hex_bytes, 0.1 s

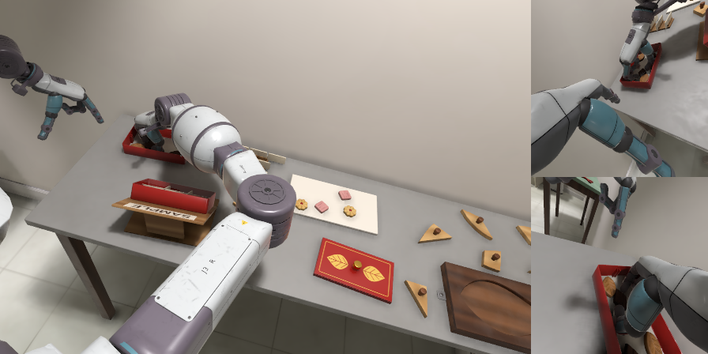R -272 798 843, -2 100 2, -70 -3 72, 19, tips 24 31 133, 26 85 135, 9 54 88. L -492 720 833, -5 100 -4, -78 -6 -63, 106, tips 69 40 133, 33 -130 154, 8 -44 91. Base. Camera 802, 11 72 68, 99 -14 0

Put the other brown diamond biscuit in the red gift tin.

8008027CA800800800D6F8008008008008008008008008008008008008008008001BF800800800800800800800800800800800800
